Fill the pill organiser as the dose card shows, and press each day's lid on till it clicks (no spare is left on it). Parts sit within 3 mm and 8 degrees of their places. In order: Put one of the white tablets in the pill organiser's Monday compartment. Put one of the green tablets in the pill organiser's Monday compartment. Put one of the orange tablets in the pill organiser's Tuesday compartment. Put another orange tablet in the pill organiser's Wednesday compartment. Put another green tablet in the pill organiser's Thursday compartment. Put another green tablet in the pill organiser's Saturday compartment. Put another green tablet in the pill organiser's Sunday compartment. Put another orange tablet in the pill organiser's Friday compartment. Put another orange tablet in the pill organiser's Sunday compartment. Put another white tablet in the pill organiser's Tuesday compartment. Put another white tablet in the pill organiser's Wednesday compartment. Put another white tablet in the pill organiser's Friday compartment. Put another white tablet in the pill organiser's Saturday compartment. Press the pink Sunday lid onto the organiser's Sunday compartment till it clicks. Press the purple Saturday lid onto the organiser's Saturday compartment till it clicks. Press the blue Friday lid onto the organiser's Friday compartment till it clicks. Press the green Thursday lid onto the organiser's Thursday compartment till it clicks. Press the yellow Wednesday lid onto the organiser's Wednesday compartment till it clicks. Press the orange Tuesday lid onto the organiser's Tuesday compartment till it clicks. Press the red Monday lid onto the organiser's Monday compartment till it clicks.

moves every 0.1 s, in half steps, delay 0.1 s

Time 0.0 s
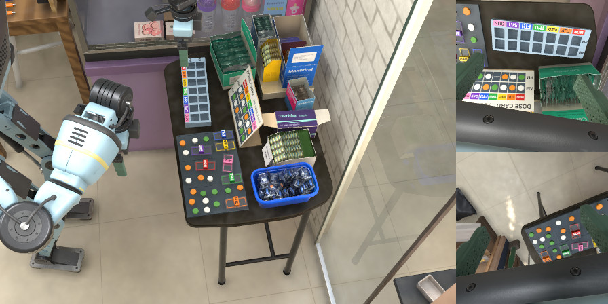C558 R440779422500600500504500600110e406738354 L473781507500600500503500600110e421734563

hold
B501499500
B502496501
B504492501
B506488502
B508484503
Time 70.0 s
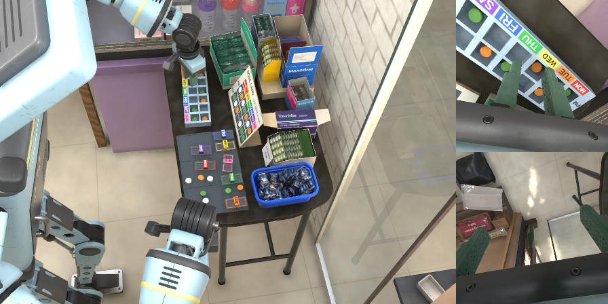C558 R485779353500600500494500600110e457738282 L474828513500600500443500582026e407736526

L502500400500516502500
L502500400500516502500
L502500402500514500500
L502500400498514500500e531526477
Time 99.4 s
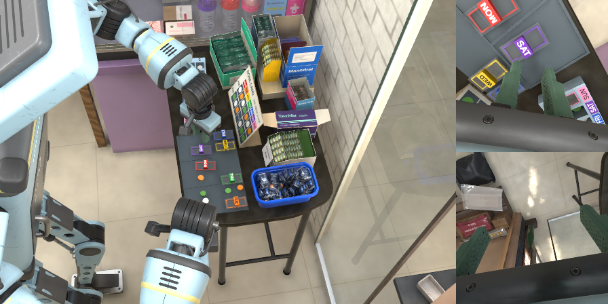C558 R485779353500600500494500600110e458738282 L483828463500600500416500555025e424754508

L503504480500434500500
L500504482500434500500
L501502488500436500500
L499504494500460500500
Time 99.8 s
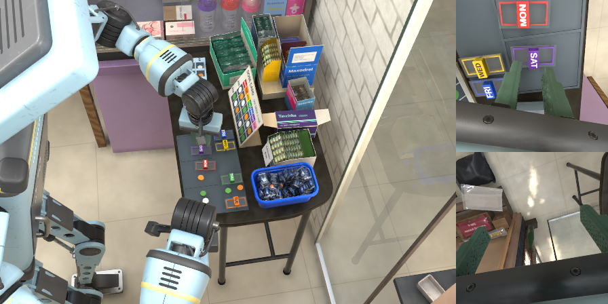C558 R485779353500600500494500600110e458738282 L484829459500600500401500513025e424757505

L500502498
hold
hold
L499514498500498500500
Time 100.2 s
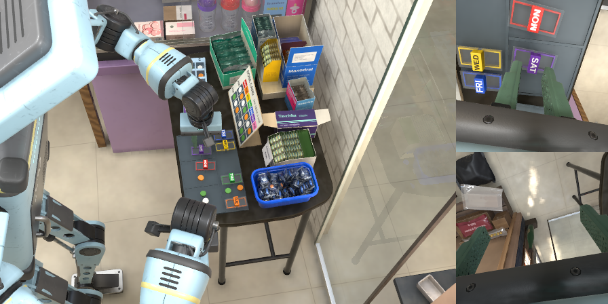C558 R485779353500600500494500600110e458738282 L484829459500600500400500495025e423758504

L497528497500496500493
L497530497
L500524500500498498500
L498514500
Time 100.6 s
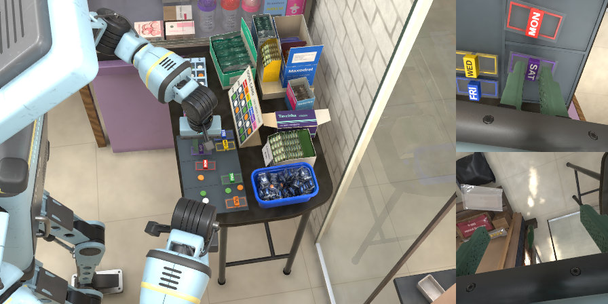C558 R485779353500600500494500600110e458738282 L483834458500600500400500493018e423761502

hold
L500500500
L502500500500500500490
hold
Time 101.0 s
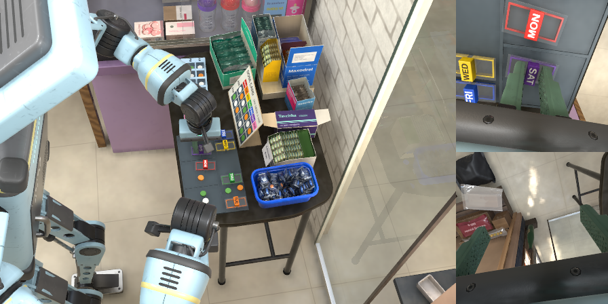C558 R485779353500600500494500600110e458738282 L483835458500600500400500493018e423761502

L500500500
hold
hold
L500500500500500500496
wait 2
L500494500
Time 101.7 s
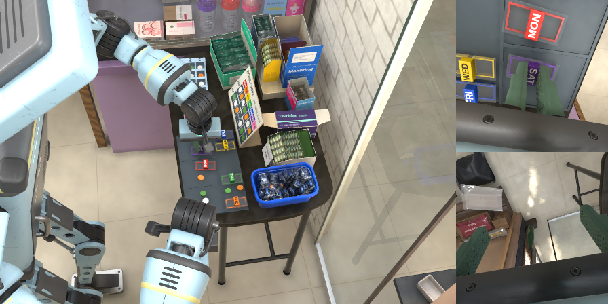C558 R485779353500600500494500600110e458738282 L483835458500600500400500493012e423761502

L500486500
L500478500
L500472502500506500500
L501472506500530500500e506478518
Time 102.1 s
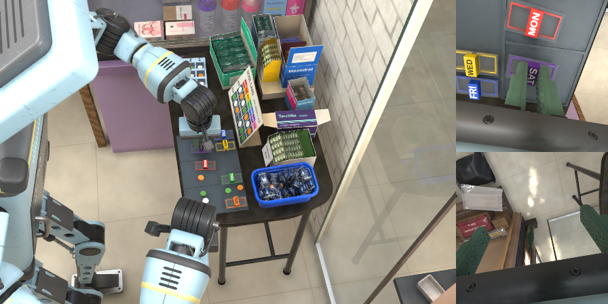C558 R485779353500600500494500600110e458738282 L483831458501600500400501495012e423760503

L499474512500554502500e509470521
L499480520500564502500
L498488524500568500500
L497494528500568500500
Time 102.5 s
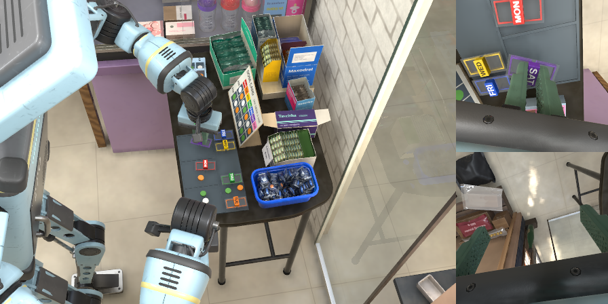C558 R485779353500600500494500600110e458738282 L483827462500600500408500540012e423754508

L499496529500566500500
L499498531500568500500
L497500530502568500500
L499500531500568500500
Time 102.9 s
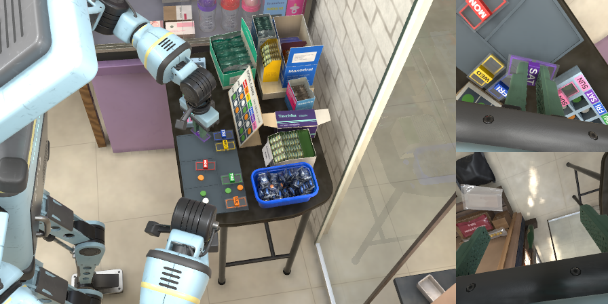C558 R485779353500600500494500600110e458738282 L482826469500600500440500580012e422749512

L499500531500568500500e500476518
L497500530500568500500
L497500530502568500500
L499500529502568500500
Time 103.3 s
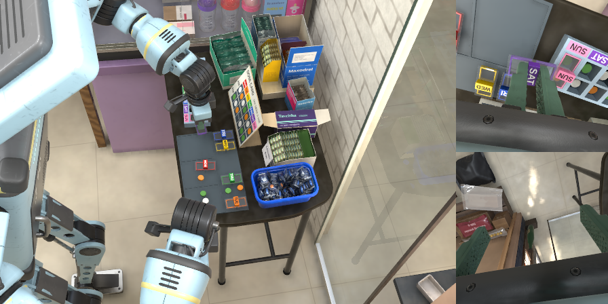C558 R485779353500600500494500600110e458738282 L482826475500600500488500599012e421745516

L499500531500566500500
L499500531500568500500
L497502530502568500500
L499502531502568500500
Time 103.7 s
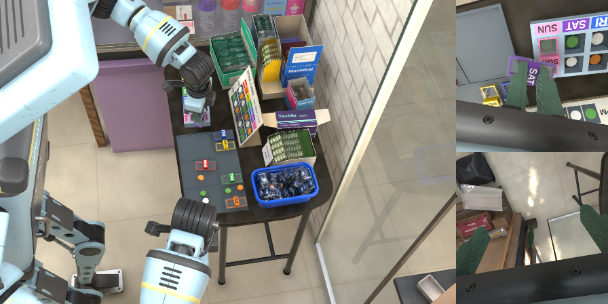C558 R485779353500600500494500600110e458738282 L482826482500600500538500592012e420742518

L499500529500568500500
L497500530500568500500
L497502530500566500500e498482510
L497504530500568500500
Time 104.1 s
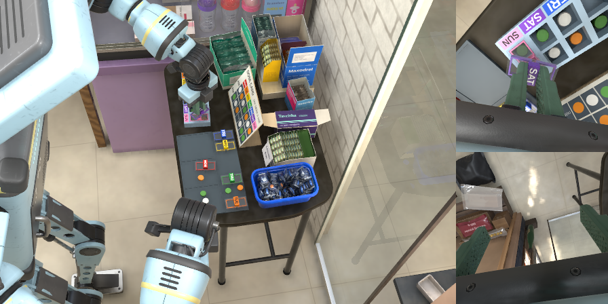C558 R485779353500600500494500600110e458738282 L481827489500600500579500561012e419738520

L499504529500568500500
L498504524502568500500
L500502518502562500500
L500500510500538500500
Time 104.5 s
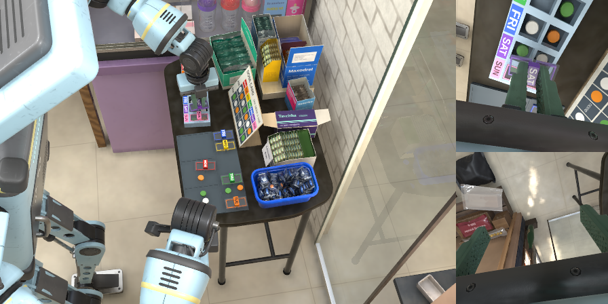C558 R485779353500600500494500600110e458738282 L481827494500600500599500515012e418736522

L501500504500514500500
hold
hold
hold
L498512500
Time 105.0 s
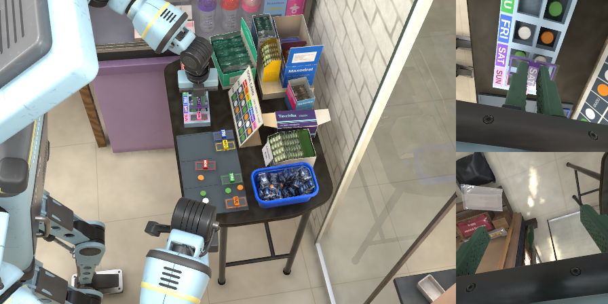C558 R485779353500600500494500600110e458738282 L481827495500600500600500509012e418736522

L496522501500502500500
L496520501
L498512500
L500512500
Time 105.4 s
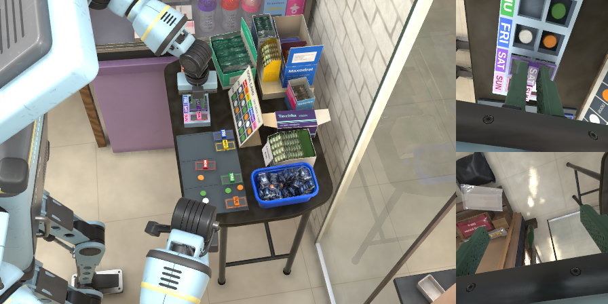C558 R485779353500600500494500600110e458738282 L480831495500600500600500508012e418738521

L500514500
L500520500
L500526500
L500528500
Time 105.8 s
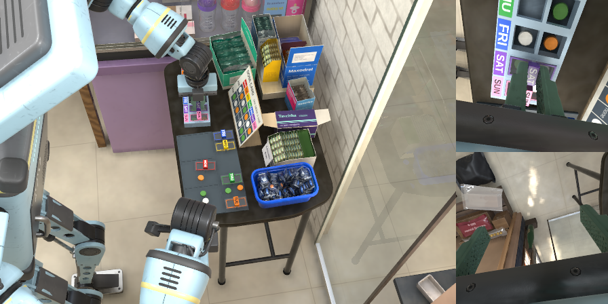C558 R485779353500600500494500600110e458738282 L480833495500600500600500509012e419739520

hold
hold
hold
L500512500
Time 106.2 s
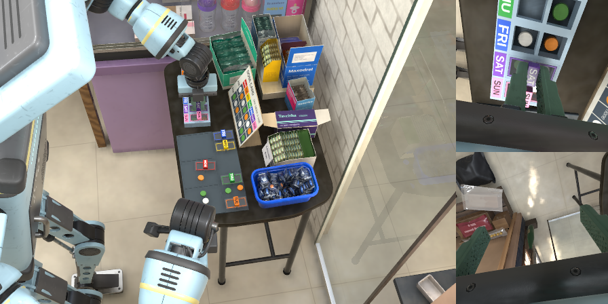C558 R485779353500600500494500600110e458738282 L480833495500600500600500509013e419739520

L500502500500500500513
L500500500
L500500500
hold
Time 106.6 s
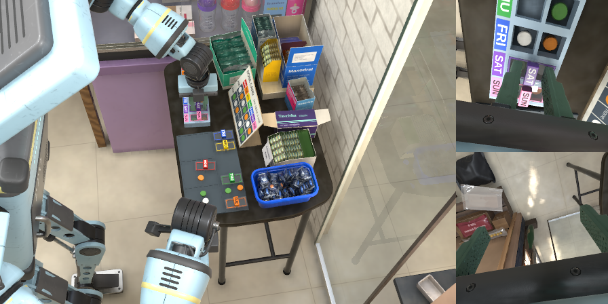C558 R486779353500600500494500600110e458739282 L480833495500600500600500509025e419739520

L498496500
L500480498
L508464492
L530468464500498500500
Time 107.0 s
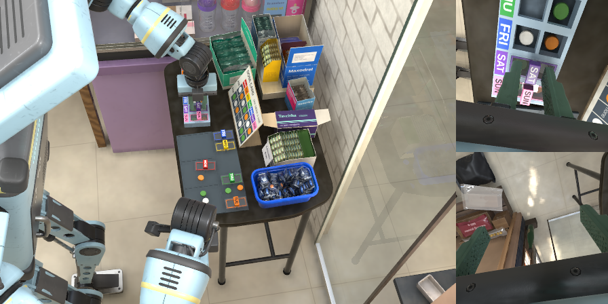C558 R485779353500600500494500600110e458738282 L480830495500600500600500509026e418737521

L551482434500496500500e551510467
L565496421500494500500
L565504421500494500500
L554512433500494500500
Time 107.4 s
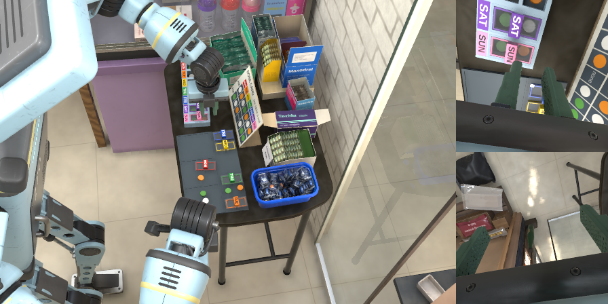C558 R486779353500600500494500600110e458738282 L492827481500600500599500512026e431742511

L542512448
L521510472500498500500
L506504491
hold
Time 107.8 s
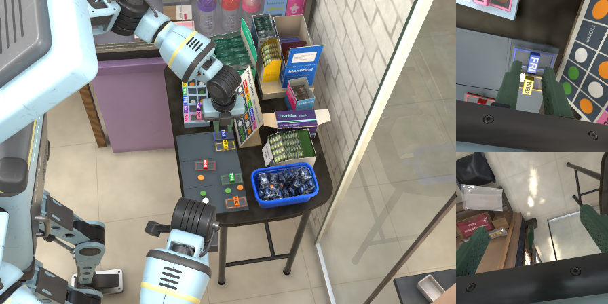C558 R485779353500600500494500600110e458738282 L499829471500600500599500514026e437744505

hold
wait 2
L500502502
hold
hold
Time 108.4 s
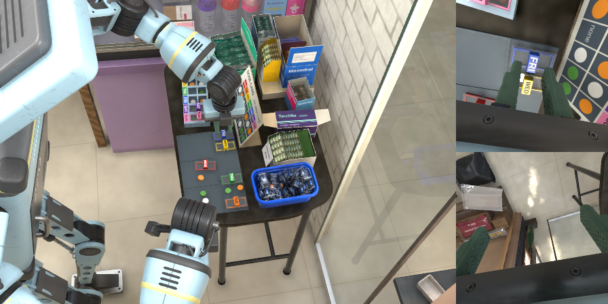C558 R485779353500600500494500600110e458738282 L499829472500600500599500514026e436744505

hold
L500514502500496500500
L501528502500494500493
L500530502
L500524500
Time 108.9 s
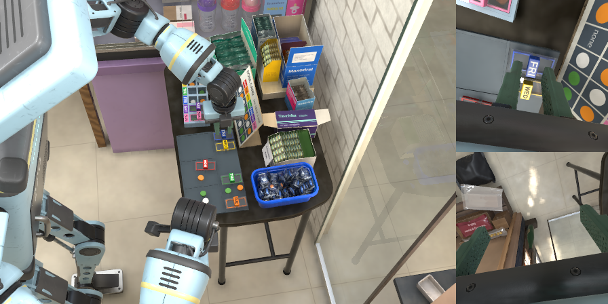C558 R485779353500600500494500600110e458738282 L499833472500600500599500517019e437746503

L500514500
hold
hold
L500500500500500500489
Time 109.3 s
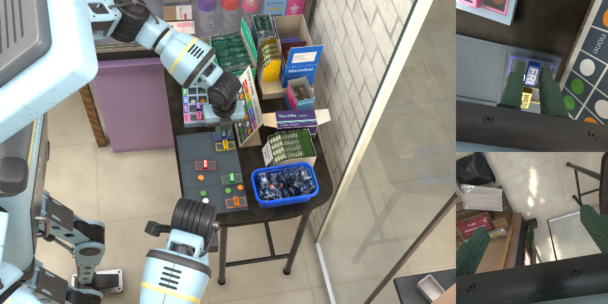C558 R485779353500600500494500600110e458738282 L499835472500600500599500517019e437747502

hold
hold
hold
hold
L500500500500500500504
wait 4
L500480500
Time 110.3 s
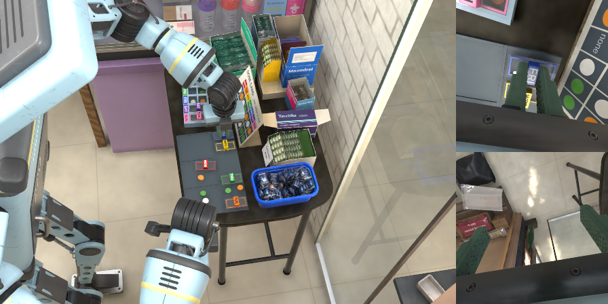C558 R485779353500600500494500600110e458738282 L499835472500600500599500517012e437747502

L497460505
L482456531500502500500
L463466557498504500500
L453480575498506500500e451466558
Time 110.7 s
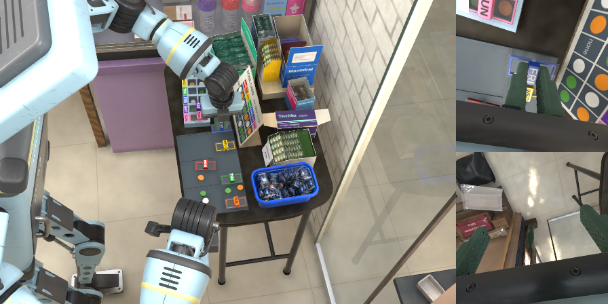C558 R486779353500600500494500600110e458738282 L495827479501600500599499515012e431742511

L450494578500506502500
L449500582500506502500
L450504578500506500500
L457506568500506500500
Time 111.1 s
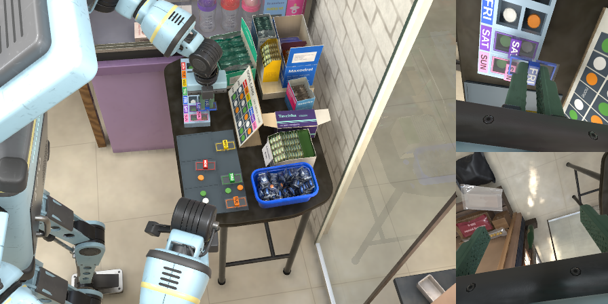C558 R485779353500600500494500600110e458738282 L484827496500600500599500511012e420736521

L467508551500504500500
L483504529
L496500509
hold
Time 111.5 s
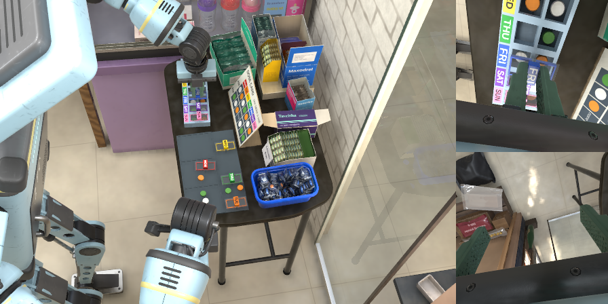C558 R485779353500600500494500600110e458738282 L480827503500600500600500509012e415734523

hold
hold
L499512498
L499522498
L500522500
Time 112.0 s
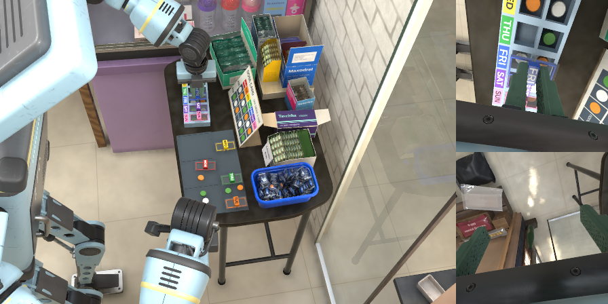C558 R485779353500600500494500600110e458738282 L479830503500600500600500509012e416736523

L501512502
L500510500
L500514500
L500522500
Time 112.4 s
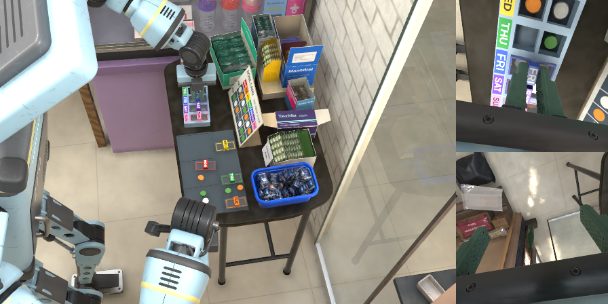C558 R485779353500600500494500600110e458738282 L479833503500600500600500509012e416737522

L500526500
L498528500
L498526500500502500500
hold
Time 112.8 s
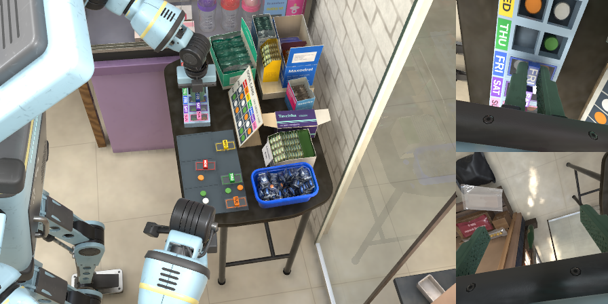C558 R485779353500600500494500600110e457738282 L479833503500600500600500509013e417738521

hold
L498514500
L498504500500500500513
L498500500
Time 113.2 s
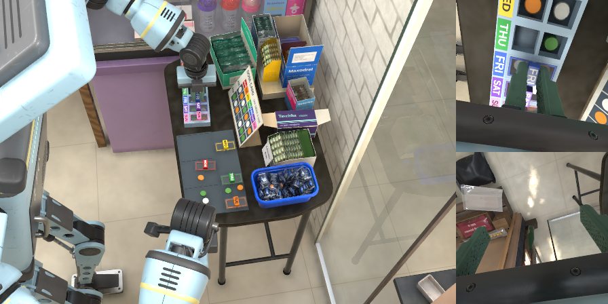C558 R485779353500600500494500600110e458738282 L480833503500600500600500509020e416738522

hold
hold
L498498500
L500482498
